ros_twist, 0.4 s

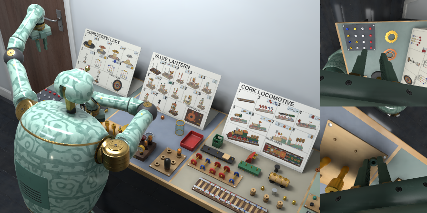R 372 106 22, -1 0 -100, -71 71 0, 16. L 516 579 284, -1 0 -100, 97 -26 -1, 28. Base. Camera -683 -953 1299, 67 43 -60, 55 -84 2

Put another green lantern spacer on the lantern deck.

right_twist: {linear: {x: 0.001, y: -0.002, z: 0.070}, angular: {x: 0.00, y: 0.00, z: 0.00}}
right_gripper: {position: 0.000}
left_twist: {linear: {x: 0.000, y: 0.000, z: 0.000}, angular: {x: 0.00, y: 0.00, z: 0.00}}
left_gripper: {position: 0.028}
cmd_vel: {linear: {x: 0.000, y: 0.000}, angular: {z: 0.000}}
